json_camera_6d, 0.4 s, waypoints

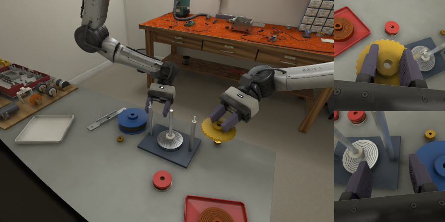R -39 -1 732, -27 88 -39, -96 -20 22, 58. L 151 30 555, -74 67 -12, -57 -51 65, 34. Base. Camera 531, 2 -79 -61
{"right": {"position": [-0.039, -0.001, 0.732], "rotation": [-0.119, -0.428, -0.896, -0.956, -0.195, 0.220], "gripper": 0.058}, "left": {"position": [0.151, 0.030, 0.555], "rotation": [-0.370, -0.544, -0.753, -0.566, -0.511, 0.647], "gripper": 0.034}, "base": [0.000, 0.000, 0.000]}

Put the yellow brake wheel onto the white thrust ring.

{"right": {"position": [-0.117, -0.026, 0.750], "rotation": [-0.140, -0.436, -0.889, -0.942, -0.219, 0.255], "gripper": 0.058}, "left": {"position": [0.087, -0.033, 0.548], "rotation": [-0.341, -0.525, -0.780, -0.641, -0.477, 0.601], "gripper": 0.000}, "base": [0.000, 0.000, 0.000]}
